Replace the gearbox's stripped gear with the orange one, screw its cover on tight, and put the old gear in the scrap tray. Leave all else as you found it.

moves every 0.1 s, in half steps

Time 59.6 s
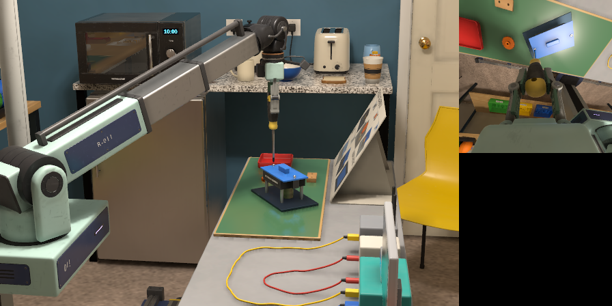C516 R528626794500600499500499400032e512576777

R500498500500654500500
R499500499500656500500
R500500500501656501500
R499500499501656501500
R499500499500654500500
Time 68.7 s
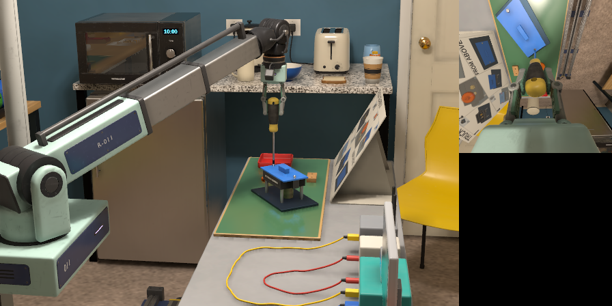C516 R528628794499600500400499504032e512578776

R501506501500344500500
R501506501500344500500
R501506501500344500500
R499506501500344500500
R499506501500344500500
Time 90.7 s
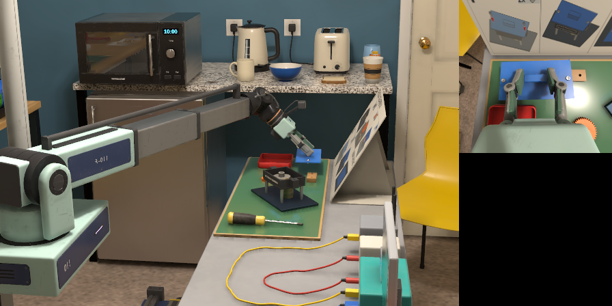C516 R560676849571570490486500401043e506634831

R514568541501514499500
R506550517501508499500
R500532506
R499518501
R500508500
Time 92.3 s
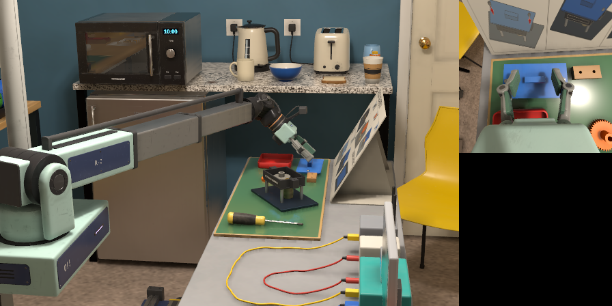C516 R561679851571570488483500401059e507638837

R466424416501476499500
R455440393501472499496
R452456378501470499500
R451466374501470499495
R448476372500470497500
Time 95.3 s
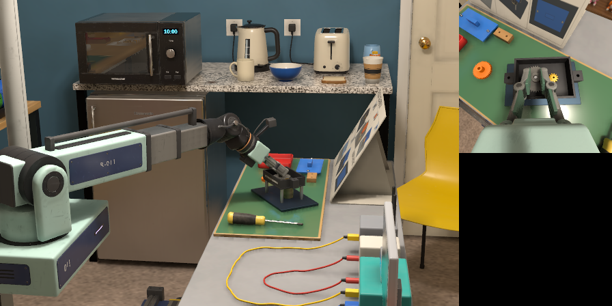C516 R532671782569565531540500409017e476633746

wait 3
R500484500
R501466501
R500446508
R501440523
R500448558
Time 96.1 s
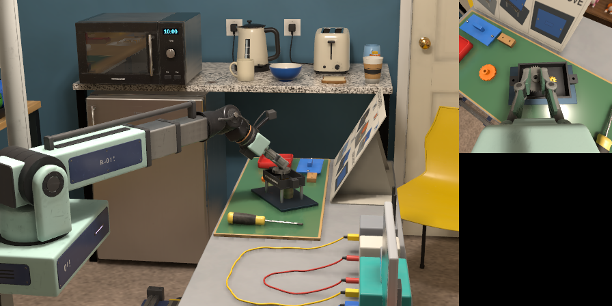C516 R532664783569565531540500409017e476627747

R500464591
R501486622
R500504634
R500518640
R500524637
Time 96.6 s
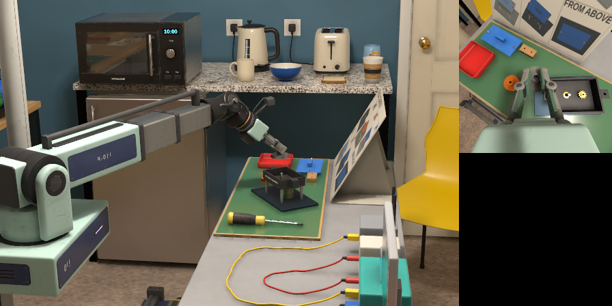C516 R533661806570565530540500408017e478624769

R500530637
R499532636
R499536636
R499538636
R500540634
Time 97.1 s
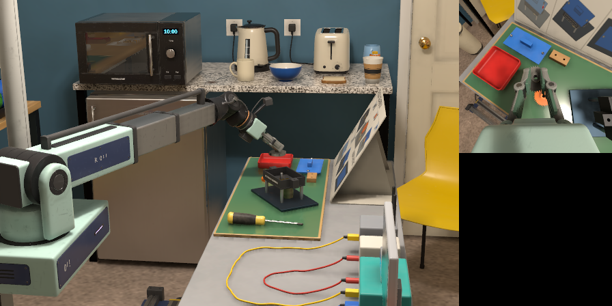C516 R533668834570565530540500408017e480630796

R500542634
R501542627
R500540617
R500532593
R499522568
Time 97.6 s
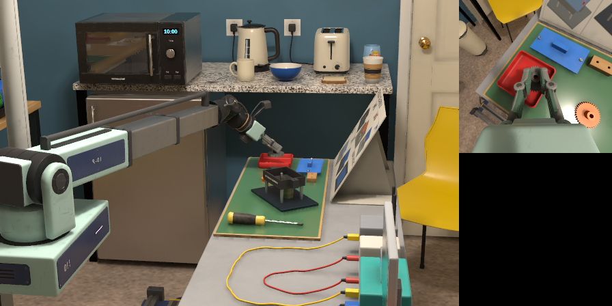C516 R533676860570565530540500408017e481638821

R500512538
hold
hold
hold
R501516501
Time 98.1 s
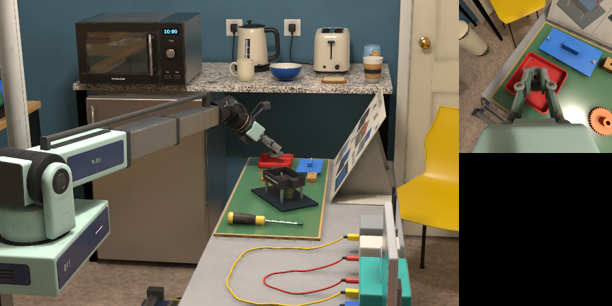C516 R533677865569565531540500409017e482639825

R504532504
R504542504
R503538503
R501524501
hold
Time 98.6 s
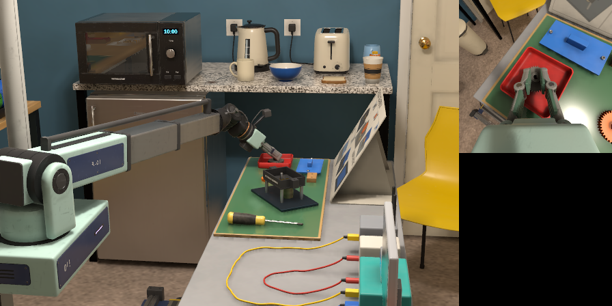C516 R533684865569565531540500409017e482645826

hold
hold
R500500500500500500519
hold
hold
hold
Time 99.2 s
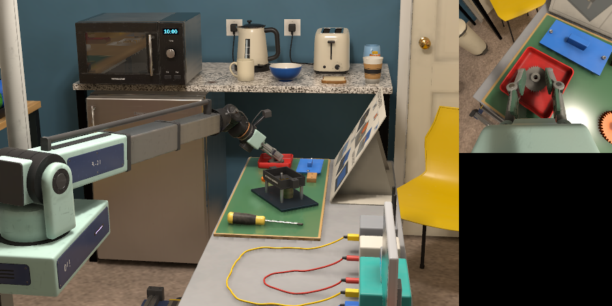C516 R534684865569565531540500409036e482645826

R500498500
R500482500
R498464496
R495450479
R491446454500500500505
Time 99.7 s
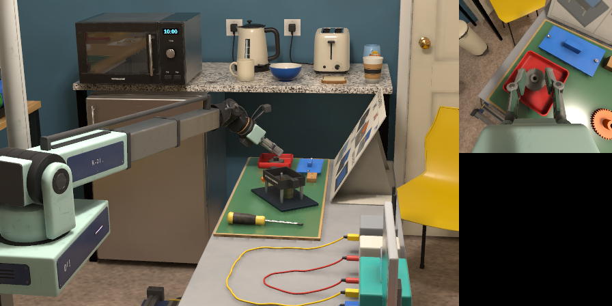C516 R533679864569565531540500409036e482641825

R486458418
R482474390500500500508
R479490371
R477500363
R479508368
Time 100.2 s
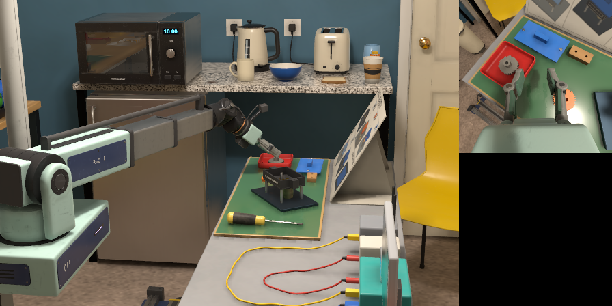C516 R529675840569565531541500409044e478636804

R480512378
R484512403
R489510430
R493506461
hold
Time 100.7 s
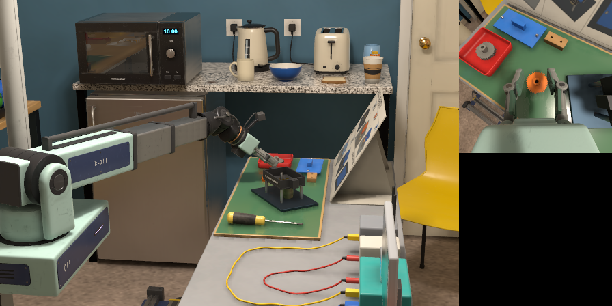C516 R526677824569565531541500409044e474638785

hold
hold
R500520500500500500497
R500538500500500500496
R500550500
R500546500
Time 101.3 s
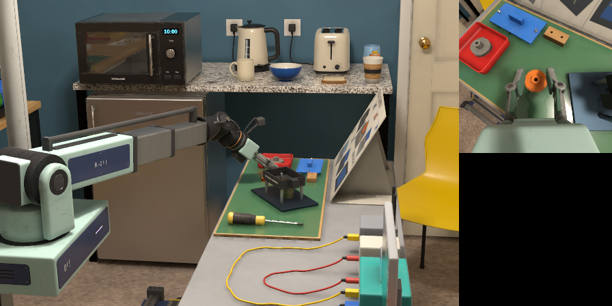C516 R526681823569565531540500409040e474642785

R500532500
hold
hold
R500500500500500500460
hold
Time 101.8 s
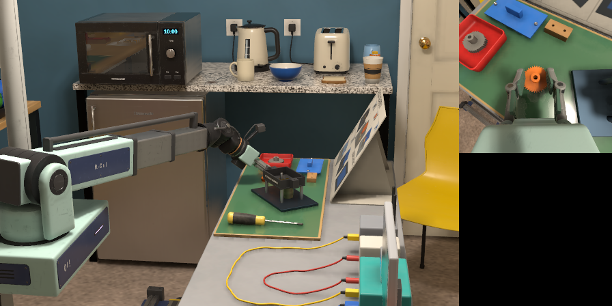C516 R526685823570565531540500409039e474646785

hold
hold
hold
hold
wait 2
R500480497
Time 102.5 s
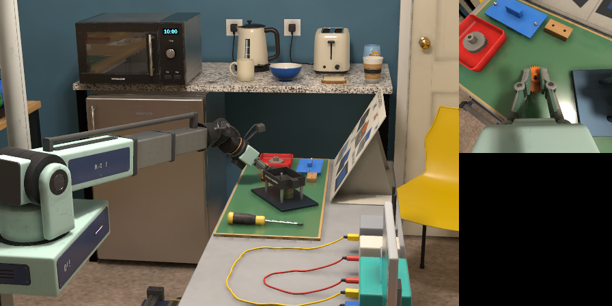C516 R526685823570565531540500409016e474646785

R501460493
R503428476500502500500
R506408456
R510398430500504500500
R513400408
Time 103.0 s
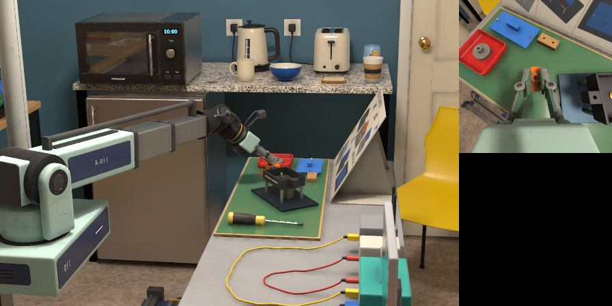C516 R527672817570565530540500408016e474633779

R518412390500504500500
R517426379500504500500
R520448373
R519470375501504499500
R516504392500504497500
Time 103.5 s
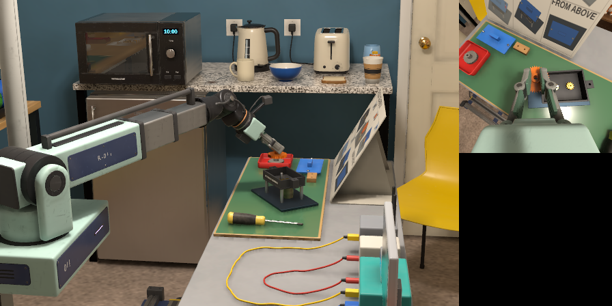C516 R531657793570565529537500407016e475621757

R513532416
R508546450
R506544476499502501500
R501528493
hold
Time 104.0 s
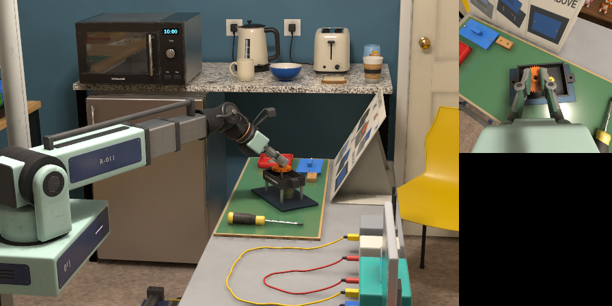C516 R533664782571565527536500407016e476627748

hold
hold
R499506501500502500500
R500510503
R500516503
R500518500
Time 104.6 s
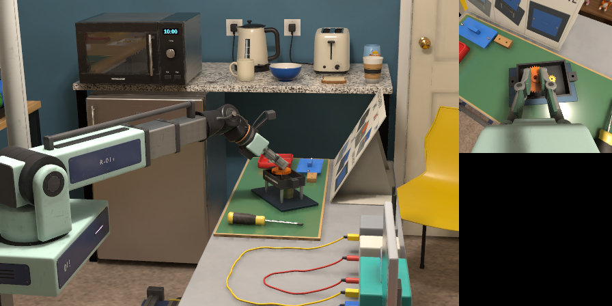C516 R532666782571565527535500406016e476629748

R500520500
R500522500
R500522500
R500520500
R500514500
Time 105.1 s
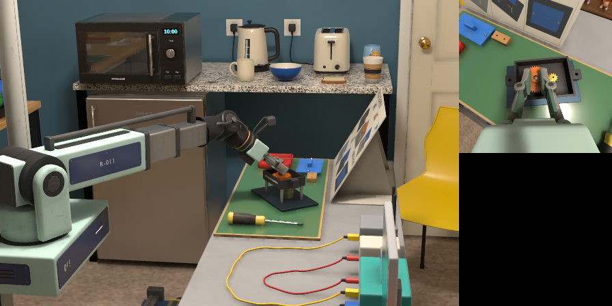C516 R532670782571565527535500406016e476632748

hold
hold
R500502500500500500516
hold
hold
hold
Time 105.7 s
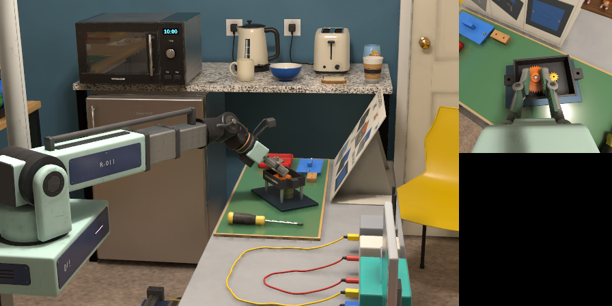C516 R532671782571565527535500406029e476633748

hold
hold
R500496500
R500480500
R500462503500502500504
R506444517500506500500
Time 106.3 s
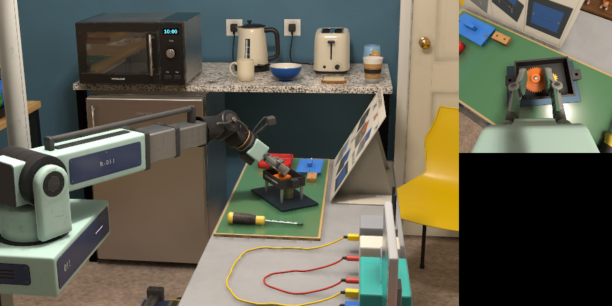C516 R532669782571565526535500406032e476631748

R514438535500510503510
R531450570499518504500
R541472599500522506506
R552496623499526504500
R554514630499528504507
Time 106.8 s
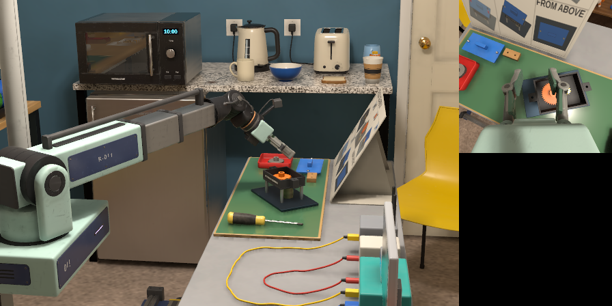C516 R538660797572567518523501403048e482623767

R554524630499528504500
R552530628500528503506
R552534628500528503500
R552538628500528503504
R552540628499528501500
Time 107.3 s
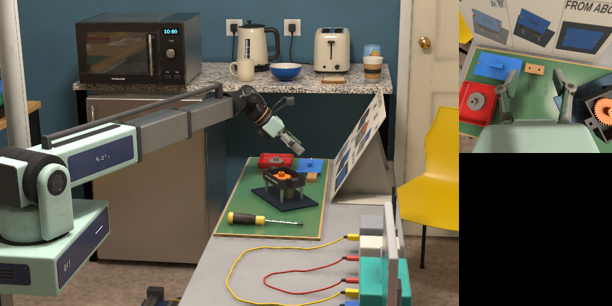C516 R550666823572569503503501400066e494627801

R551544624500528500500
R549544620500528500500
R545542610500524500500
R537532589500520500500
R528524564500514500500
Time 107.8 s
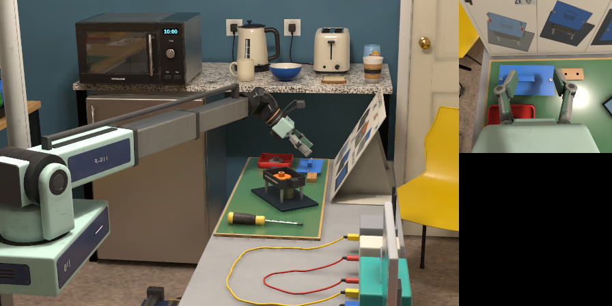C516 R560675848571569489484500401066e506635833

R515514536
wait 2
R500500500500500500500
hold
R500500500
R500510500500500500494
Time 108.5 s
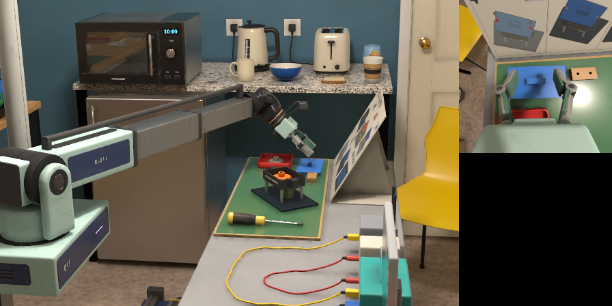C516 R562677852571569486481500402066e508636839

R499528499
R500544500
R500550500
R500540500
hold
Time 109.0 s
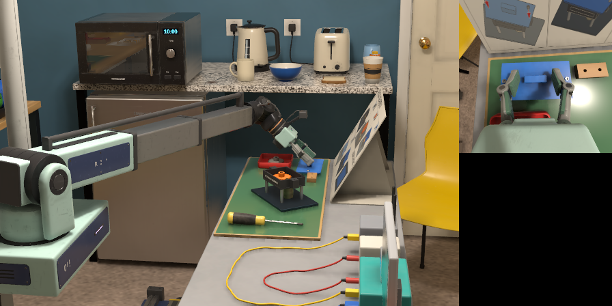C516 R562685852571569486481500402060e508643839

hold
R500502500
R500500500500500500460
R500500500500500500460
R500500500500500500460
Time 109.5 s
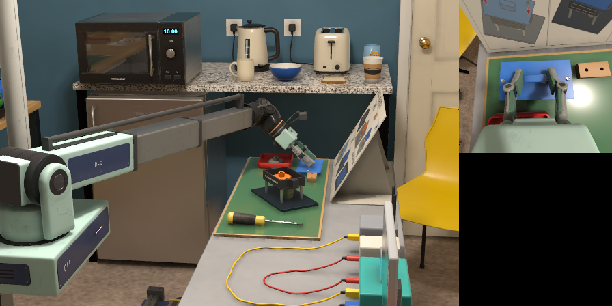C516 R561685852571569486481500402043e508644839

R500500500500500500460
R500500500500500500490
R500500500500500500490
R500500500500500500490
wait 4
R500482497500498500500
R498462493500496500500
R491436475500490503500
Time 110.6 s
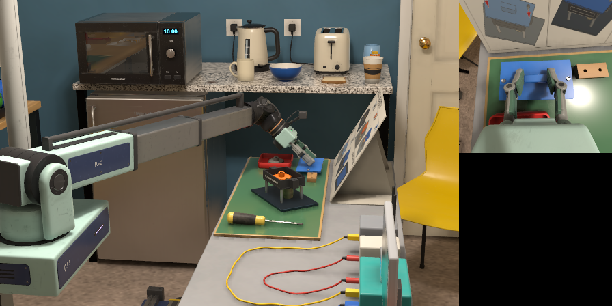C516 R561684852571569487481500402043e508642838

R483420451500484503500
R472418422500478503500
R464420401500474503500
R460432388500472503500
R457440383500472500500
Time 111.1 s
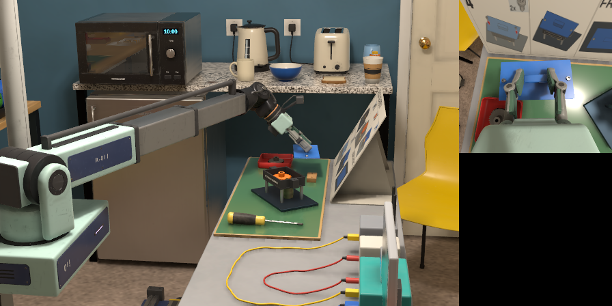C516 R556667836571571498497500400043e502627817

R456448380500474500500
R455456378500474500500
R455460376500474500500
R453468374500472500500
R453474371501472499500
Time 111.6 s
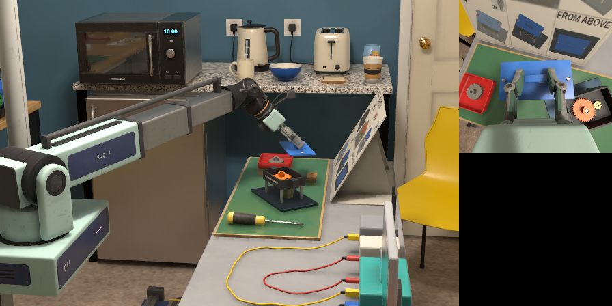C516 R546658811570571511516500401043e492619785

R453480371501472499500
R452492373501474499500
R454504377500474497500
R461522395500478497500
R470538420500480497500
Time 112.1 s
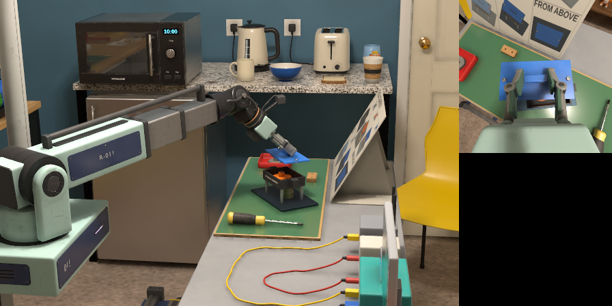C516 R537657785567569525535500406043e482619752

R483544451
R492540476500492500500
R497526492
hold
hold
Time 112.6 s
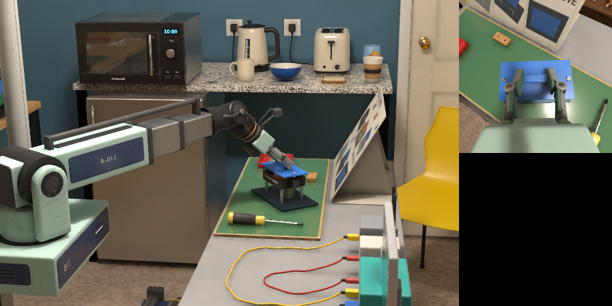C516 R535664779566569529541500409043e480625744

hold
R500504500
R500510500
R499516501
R499518501
R500514500
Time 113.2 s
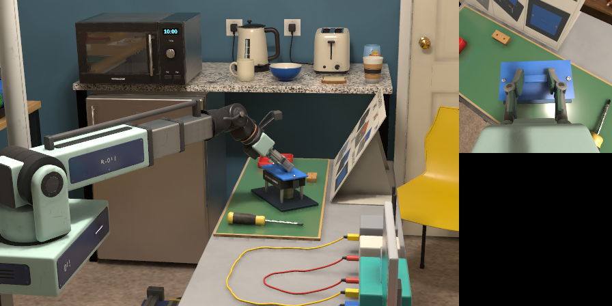C516 R534666779566569529541500409043e480627744

R500508500
hold
hold
R500504500500500500515
hold
hold
